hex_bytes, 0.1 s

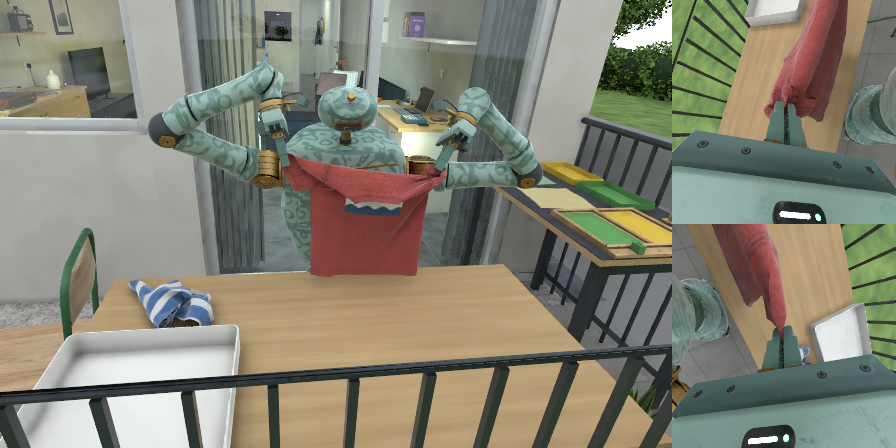R -115 312 1002, 28 87 -40, -1 -41 -91, 3. L 279 317 1027, -48 70 -52, -19 50 84, 4. Base. Camera 1461, 2 43 90, 100 -4 0

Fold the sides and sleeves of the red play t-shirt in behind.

7DB7EC8698347FA80FF437C681784A7D57FD7FDFFF800800800
